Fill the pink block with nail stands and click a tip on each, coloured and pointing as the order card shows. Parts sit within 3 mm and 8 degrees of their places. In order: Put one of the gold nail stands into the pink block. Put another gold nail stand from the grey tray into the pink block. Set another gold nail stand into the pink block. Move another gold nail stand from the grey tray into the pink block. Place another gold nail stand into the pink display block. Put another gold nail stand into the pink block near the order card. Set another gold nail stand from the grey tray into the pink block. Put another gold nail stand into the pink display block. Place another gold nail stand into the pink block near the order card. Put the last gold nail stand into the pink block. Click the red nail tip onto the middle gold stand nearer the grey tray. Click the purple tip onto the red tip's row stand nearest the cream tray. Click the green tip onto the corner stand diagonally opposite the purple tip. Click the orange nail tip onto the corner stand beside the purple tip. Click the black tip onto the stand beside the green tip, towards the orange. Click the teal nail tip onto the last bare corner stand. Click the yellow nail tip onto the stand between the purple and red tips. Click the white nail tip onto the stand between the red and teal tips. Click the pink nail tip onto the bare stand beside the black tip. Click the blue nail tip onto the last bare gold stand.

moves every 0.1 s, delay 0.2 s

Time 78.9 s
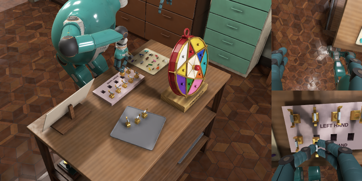C543 R484750566500600500438500422000t500491645i512508646m488508646e427680519 L552718694501600500450501413126t500575645i512426647m488426647e520679759

R500507500
R500507500
R500506500
R500505500
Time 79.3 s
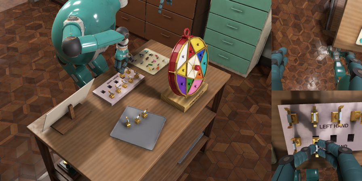C543 R484753566498600496439495421000t500491645i512508646m488508646e430681519 L552718695501600500450501413126t500575645i512426647m488426647e520679759

R500505500
hold
R500501500
hold
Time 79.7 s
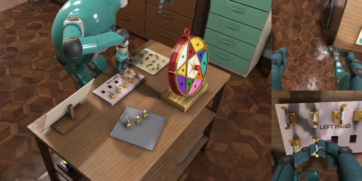C543 R484755566498600496439496421000t500491645i512508646m488508646e430682519 L552718695501600500450501413126t500575645i512426647m488426647e520679759

hold
Rt500504499i500497499m500497499
Rt500500501i500499500m500499500
Rt500499500i500502500m500502500
Rt500497500i500503500m500503500
Rt500496500i500504500m500504500
Rt500493500i500507500m500506500
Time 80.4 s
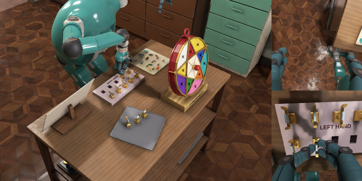C543 R484755566498600496439496421005t500488645i512510647m488510646e430682519 L552718695501600500450501413126t500575645i512426647m488426647e520680759

Rt500493500m500506500
Rt500496500
Rt500499500
Rt500501500
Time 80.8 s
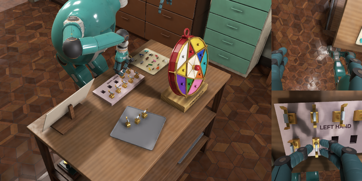C543 R484755566498600496439495421017t500482645i512516647m488516646e430682519 L552718694501600500450501413126t500575645i512426647m488426647e520680759

R500495499
R500487499500502500500
R501480492500506500500
R503477481501509500500
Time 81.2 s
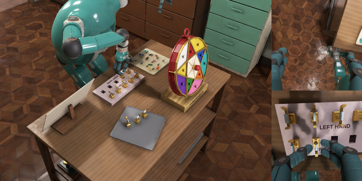C543 R484753565498600496438495422017t500482645i512517647m488516646e430681519 L552718694501600500450501413126t500575645i512426647m488426647e520680759

R504480467501510499500
R506487453501511499500e475498499
R507494444501511500500
R508498440500510499500
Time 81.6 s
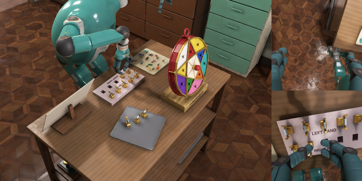C543 R486744548498600498425497434017t500483645i512517647m488516646e420679518 L552718695501600500450500413126t500575645i512426647m488426647e520680759

R507502440500509499500
R507504440500509500500
R508505440500509500500
R508506440500508499500
